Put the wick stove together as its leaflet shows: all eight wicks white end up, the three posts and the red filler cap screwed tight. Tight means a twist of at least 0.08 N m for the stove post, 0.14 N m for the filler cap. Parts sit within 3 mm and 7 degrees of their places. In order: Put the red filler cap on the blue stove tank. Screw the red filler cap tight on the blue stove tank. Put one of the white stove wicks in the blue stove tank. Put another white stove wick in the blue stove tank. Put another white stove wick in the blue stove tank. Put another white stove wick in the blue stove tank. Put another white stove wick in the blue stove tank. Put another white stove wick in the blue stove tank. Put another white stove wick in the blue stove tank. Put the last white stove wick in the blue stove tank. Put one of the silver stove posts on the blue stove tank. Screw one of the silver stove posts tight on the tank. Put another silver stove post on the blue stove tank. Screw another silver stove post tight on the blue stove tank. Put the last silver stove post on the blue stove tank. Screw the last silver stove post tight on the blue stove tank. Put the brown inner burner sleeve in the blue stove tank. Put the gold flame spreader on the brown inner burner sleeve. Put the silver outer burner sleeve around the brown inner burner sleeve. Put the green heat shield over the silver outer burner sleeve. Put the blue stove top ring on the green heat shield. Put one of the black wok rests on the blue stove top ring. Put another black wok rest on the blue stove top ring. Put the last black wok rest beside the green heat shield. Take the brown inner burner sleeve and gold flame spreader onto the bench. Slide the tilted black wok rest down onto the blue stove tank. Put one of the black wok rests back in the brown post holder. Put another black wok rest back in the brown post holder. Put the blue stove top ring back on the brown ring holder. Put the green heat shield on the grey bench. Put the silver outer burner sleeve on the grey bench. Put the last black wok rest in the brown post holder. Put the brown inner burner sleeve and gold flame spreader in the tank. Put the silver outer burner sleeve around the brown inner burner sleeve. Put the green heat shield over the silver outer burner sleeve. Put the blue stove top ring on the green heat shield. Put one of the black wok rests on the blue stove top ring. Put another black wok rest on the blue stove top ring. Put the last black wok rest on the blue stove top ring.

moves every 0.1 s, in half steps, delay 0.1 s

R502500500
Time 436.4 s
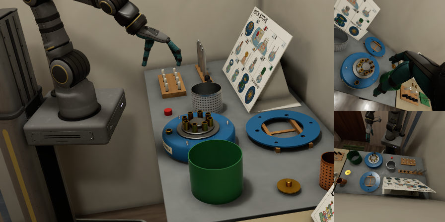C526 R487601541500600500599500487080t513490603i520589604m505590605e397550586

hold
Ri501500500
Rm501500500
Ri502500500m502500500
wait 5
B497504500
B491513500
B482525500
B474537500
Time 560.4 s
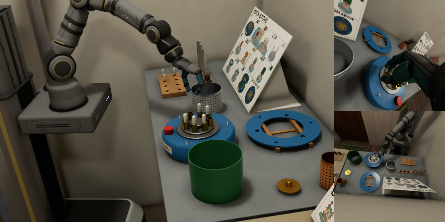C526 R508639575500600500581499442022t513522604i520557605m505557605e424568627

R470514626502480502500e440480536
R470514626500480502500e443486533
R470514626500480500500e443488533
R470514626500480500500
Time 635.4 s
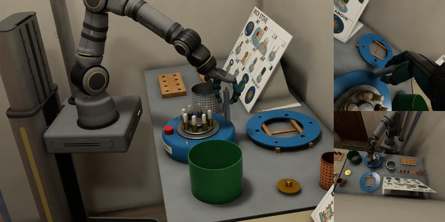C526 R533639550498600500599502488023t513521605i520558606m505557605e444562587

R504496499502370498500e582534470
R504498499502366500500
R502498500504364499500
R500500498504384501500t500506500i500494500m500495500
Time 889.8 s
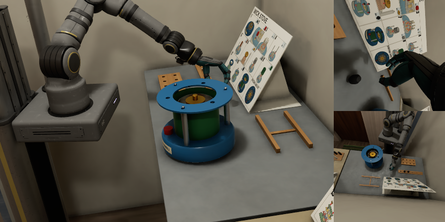C526 R533650603525590463596482520034t513516604i520563605m506563605e434565616

R491466487540546508500e528444396
R484450493537542511500e511448402
R479440498533536514500e498454411
R475434505530528516500e488460423
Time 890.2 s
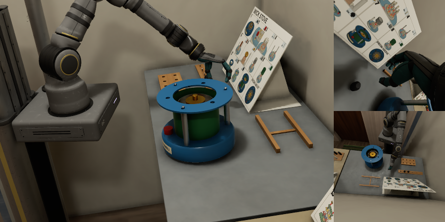C526 R532645601514597481598483488034t513516604i520563605m506563605e440554597

R473436508526520517500e483468436
R475444509519514514500e482476453
R479456508515508511500e485484466
R487472507509504506500
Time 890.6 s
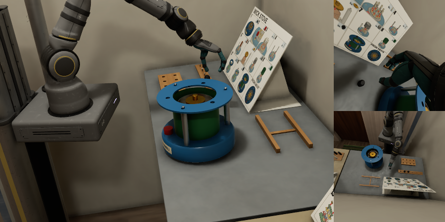C526 R528634603503600496596496471034t513516604i520563605m506563605e437548585

R495486503505502503500
R498496500
hold
hold
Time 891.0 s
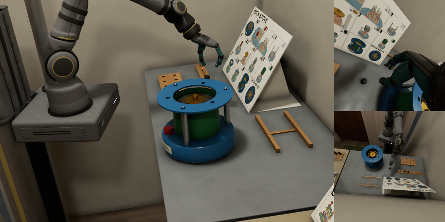C526 R526630604500600500595500469034t513516604i520563605m506563605e436547583

hold
R502514498
R502532498
R500552498
R500564498
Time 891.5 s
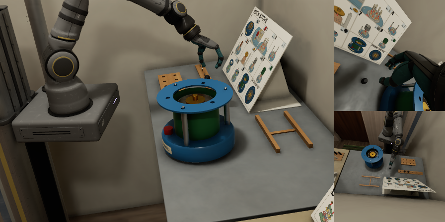C526 R526633604500600500595500469034t513516604i520563605m506563605e437547584

R500574498
R500580498
R500578498
R500566498
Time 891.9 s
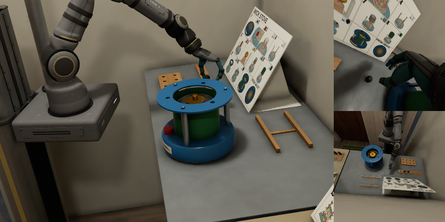C526 R526645604500600500595500469034t513516604i520563605m506563605e441551587

R500550498
R500534498
R502520498
R502510498
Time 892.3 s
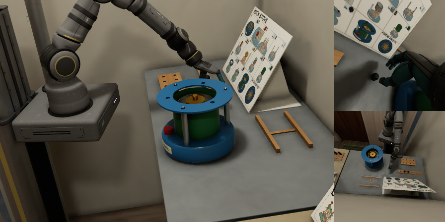C526 R526655604500600500595500470034t513516604i520563605m506563605e445555592

R502504498500500502500
hold
hold
hold
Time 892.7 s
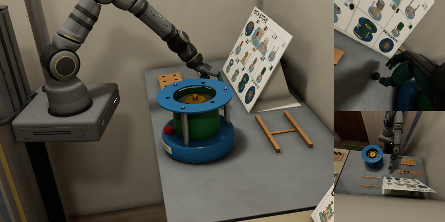C526 R526657604500600500595500470034t513516604i520563605m506563605e446556592

R500510498
R500522498
R500538500
R500544500502500498500
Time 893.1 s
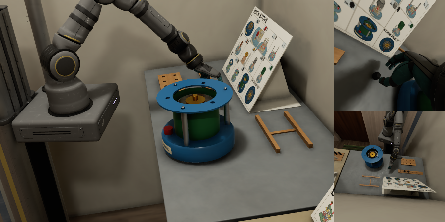C526 R526658604499600500595501469034t513516604i520563605m506563605e446557593

R500546500
R500542498t500503500i500498500m500497500
R502534498t500505500i500496500m500495500
R502526498
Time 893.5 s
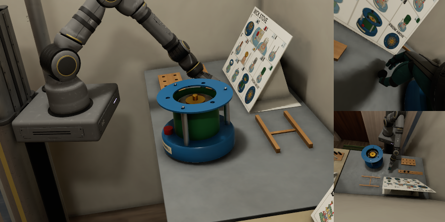C526 R526666604500600501595500469034t513516604i520563605m506562605e448561598

Rt500504500i500496500m500495500
Rt500504500i500496500m500495500
Rt500504500i500496500m500495500
Rt499504500i500496500m500495500
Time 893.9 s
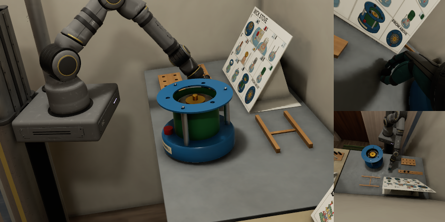C526 R526670604500600500595500469023t513521605i520558605m506556605e449564601

Rt499499500i500496500m499500500
Ri500496501
Ri500496500m500501499
R500500498t500504499i500500499m500498499
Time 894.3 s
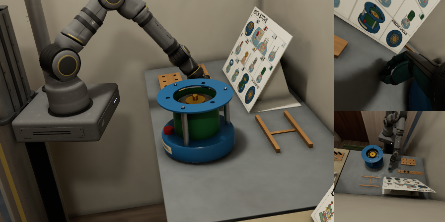C526 R526670604500600500595500469021t513521605i520554605m505555606e449564601

Rt501509498i500499499m500495499
Rm500496499
Rt501508498i500497499m500496499
R500496498t500509498i499496499m500494498
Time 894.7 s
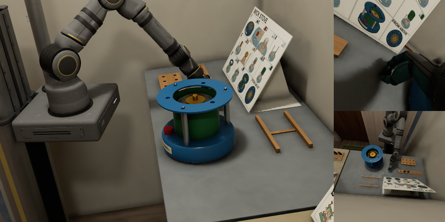C526 R526670604500600500595500469018t513523604i520554605m505554605e449564601

R500486498
R500470498t500509498i499496499
R501450496t500510498
R500434490500502500500
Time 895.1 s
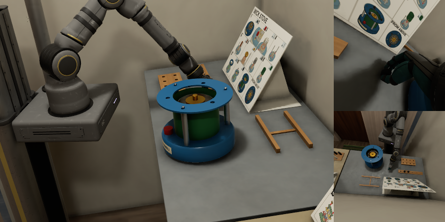C526 R526668604500600501595500469017t513523604i520553605m505554605e448563600

R499420474500504500500
R495412456500506500500t500511497m500493497
R496404442500508500500t501513496i499495498
R495398434500510500500m500492497
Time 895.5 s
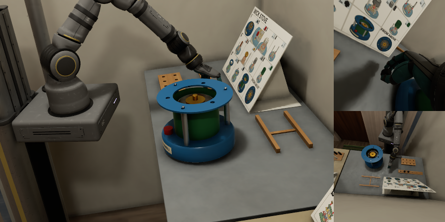C526 R526655601501600501595499468017t513523604i520553605m505554605e444555592

R494394432500510502500
R494394430500510502500
R493398428500510502500
R495406424500510500500
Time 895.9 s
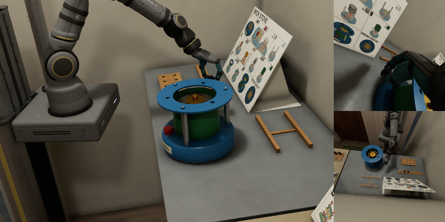C526 R525637589501600501593500462017t513524604i519553605m505554605e436546581

R495422413500512500500
R494440401500512500500
R491462387498514500500
R492476379498516500500
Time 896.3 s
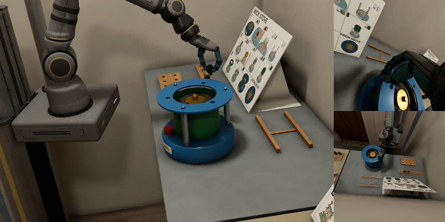C526 R524622574501600501590500456017t513524604i519553605m505554605e428542574

R491486375500518500500
R493490375500518500500
R492492381500516500500
R492492391498514500500
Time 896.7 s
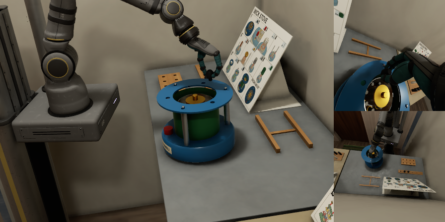C526 R522619553501600501585500447017t513524604i519553605m505554605e426541571

R493494407500514500500t499512496i500496499m499492496
R494498422500512500500
R497506445500508500500
R499510464
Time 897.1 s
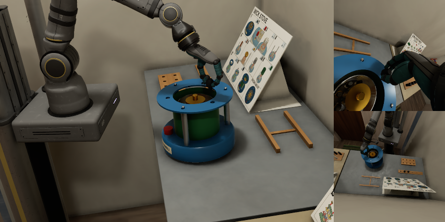C526 R521618536501600501580500440017t513524604i520553605m505554605e427542568

R498510482
R500506490500502500500
hold
R500502498
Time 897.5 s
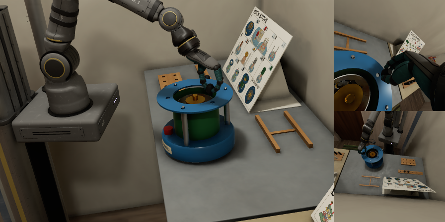C526 R520619531501600500579500439017t512524604i520553605m505554605e429542567

hold
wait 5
R502500500
hold
hold
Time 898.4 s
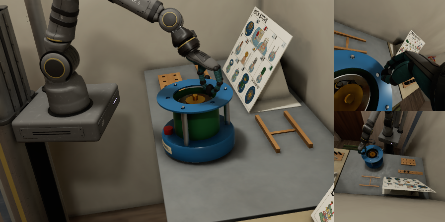C526 R520620531501600500579500438017t512524604i520553605m505554605e429543567

hold
R504500501
R509502502
R509506502
R504512501
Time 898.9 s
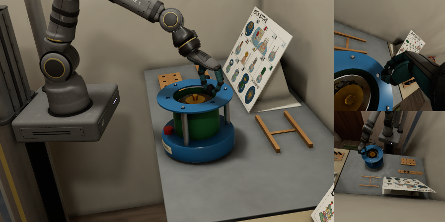C526 R521620531501600500579500438017t512524604i520553605m505554605e430543567

R500516500
R500520500
R500520500
R500520500
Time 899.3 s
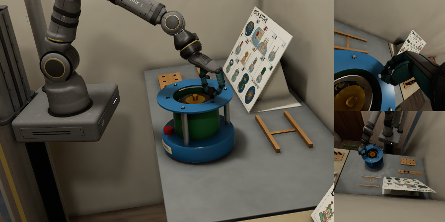C526 R522623531501600500579500438017t512524604i520553605m505554605e431543567

R500516498
R500514498
hold
hold
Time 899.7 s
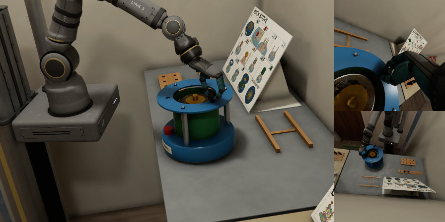C526 R522626531500600500579500438016t512524604i520553605m505554605e432544567

hold
R500506500t500509498i499497500m500493498
R502512500t500503499i500499500m500498499
Rt500499500i500501500m500501500
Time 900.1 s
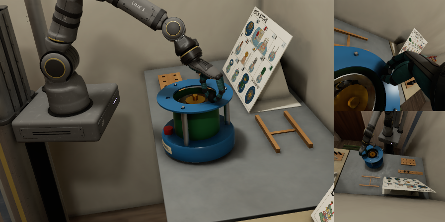C526 R522627531501600500579500438017t512524604i520553605m505554605e433544567

Rt500499500m500501500
Rt500499500i500502500m500502500
Rt500498500i500503500m500502500
Rt500496500i500504500m500504500
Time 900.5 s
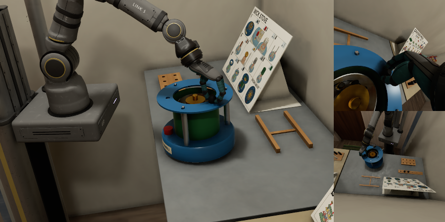C526 R522628531501600500579500438021t512521604i520554605m505556605e433544567

hold
Ri500504500m500503500
hold
Ri500503500m501501500
R500498498m501501500
R500482500t501500500
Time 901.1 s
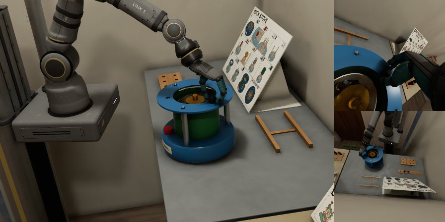C526 R522628531501600500579500438029t512518604i520560605m505560605e433544567

R500464500t501498500i500502500m500503500
R500452510500498500500
R501452524500496500500
R502470549500492500500i500501500
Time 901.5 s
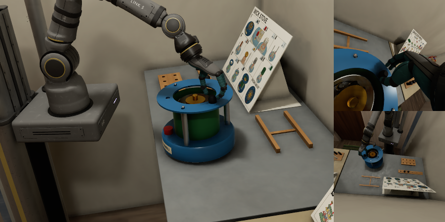C526 R522623532501600500579500438033t513517604i520562605m505563605e431543567

R504488569500488500500
R504506591500484500500
R506512609500482502500
R506518631500478502500
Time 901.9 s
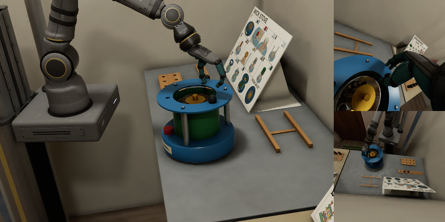C526 R522620543501600500583499444034t513516604i520563605m505563605e428542569

R507520645500476500500
R507526654500474500500
R508532658500472500500
R508542658502472500500
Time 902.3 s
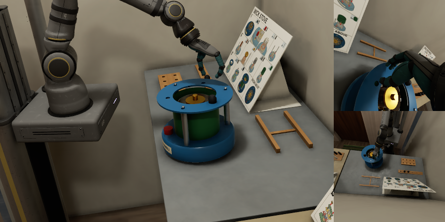C526 R523623567501600500590499456034t513516604i520563605m505563605e428542573

R509550655502474500500
R507556654502474500500
R506558652500474500500
R506558652500474500500
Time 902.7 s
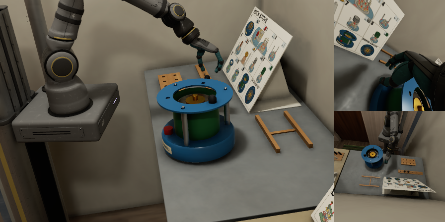C526 R525632595500600500596500471034t513516604i520563605m505563605e434545581

R506558652500474500500
R508556647502474500500
R507554644502476500500e544554554
R506550629502478500500
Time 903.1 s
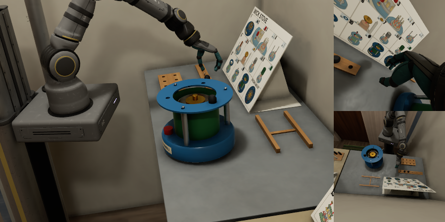C526 R526642622500600500599500487034t513516604i520563605m505563605e441553591

R505544613502480500500
R505538595502482500500
R505534575502486500500
R504532550
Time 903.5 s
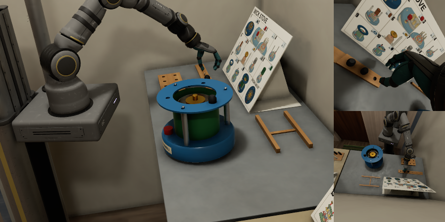C526 R526650644499600500600501499034t513516604i520563605m505563605e448562600

R502526528500494498500
R500518512
R501510504
R500504502502500500500
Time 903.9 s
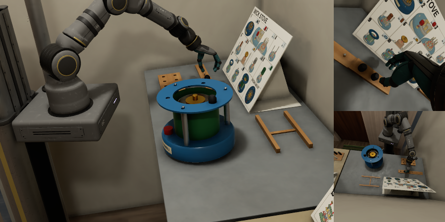C526 R527656651500600500600500504034t513516604i520563605m505563605e450568604

hold
hold
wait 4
R499498496
hold
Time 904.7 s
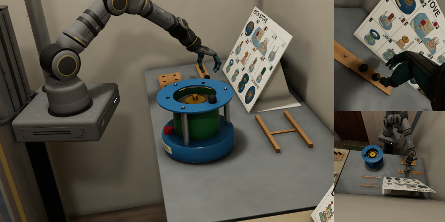C526 R527656652500600500600500504034t513516604i520563605m505563605e450568604

hold
hold
R502510498
R502522498
R500538498
